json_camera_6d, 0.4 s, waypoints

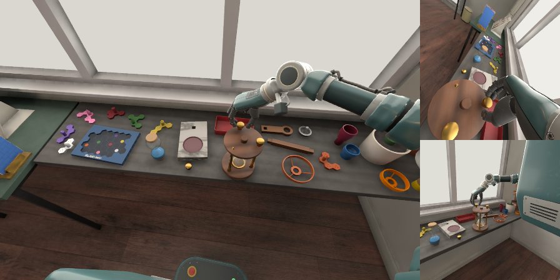R 109 -56 618, 0 61 79, -95 -24 18, 30, tips 15 24 125, 24 69 125, 6 69 125, -10 40 65, -22 39 59. Base. Camera 664, 0 -60 -80
{"arm": {"position": [0.109, -0.056, 0.618], "rotation": [-0.301, 0.757, -0.580, -0.954, -0.242, 0.180], "gripper": 0.030, "thumb": [0.015, 0.024, 0.125], "index": [0.024, 0.069, 0.125], "middle": [0.006, 0.069, 0.125], "ring": [-0.010, 0.040, 0.065], "little": [-0.022, 0.039, 0.059]}, "base": [0.000, 0.000, 0.000]}

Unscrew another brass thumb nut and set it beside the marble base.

{"arm": {"position": [0.108, -0.056, 0.618], "rotation": [-0.284, 0.766, -0.577, -0.959, -0.230, 0.166], "gripper": 0.020, "thumb": [0.015, 0.031, 0.125], "index": [0.024, 0.065, 0.125], "middle": [0.006, 0.064, 0.125], "ring": [-0.010, 0.041, 0.066], "little": [-0.021, 0.039, 0.059]}, "base": [0.000, 0.000, 0.000]}
